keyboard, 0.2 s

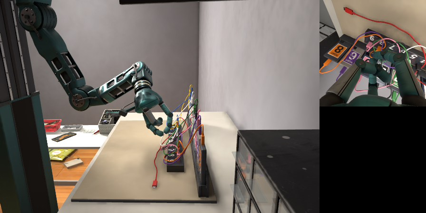R 1 314 780, 42 85 -30, 33 16 93, 17, tips 0 29 103, 9 5 147, -10 6 147. Base. Camera 436, -1 27 96, 100 3 0

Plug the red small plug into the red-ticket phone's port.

> a9 f6 s32 k3 q1 j8 z2 index 2 1 2 middle -2 1 2
